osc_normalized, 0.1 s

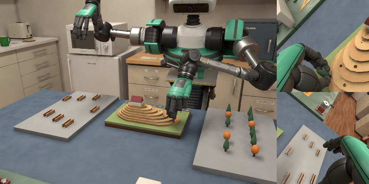R 431 -392 323, 0 -1 -100, 100 0 0, 96, tips 15 -12 123, 21 106 124, 4 106 125, -13 107 122, -28 104 102. L 572 27 65, 2 -1 -100, -98 17 -2, 8, tips 15 -34 124, 24 -56 125, 6 -59 125, -10 -42 56, -22 -42 51. Base. Camera 1365 198 453, -87 -34 -35, -36 93 -2

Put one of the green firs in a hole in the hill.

[0.000, 0.000, 0.000, 0.000, 0.000, 0.000, -1.00, 0.000, 0.000, 0.000, 0.000, 0.000, 0.000, 0.000, 0.000, 0.000, 0.000, 0.000, 0.000, 0.000, 0.000, 0.000, 0.000, -0.001, -0.005, 0.000, 0.000, 0.000, 1.00, 0.000, 0.000, 0.000, 0.000, 0.000, 0.000, 0.000, 0.000, 0.000, 0.000, 0.000, 0.000, 0.000, 0.000, 0.000, 0.000, 0.000, 0.000]
